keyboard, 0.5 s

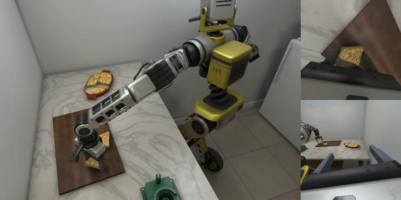R 276 472 1296, -93 7 -37, -37 -17 91, 110. L -214 711 484, 0 100 0, -83 0 55, 67. Base. Camera 760, 0 64 77, 100 0 0

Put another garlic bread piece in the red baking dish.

L> a11 r21 w83 q4 x1
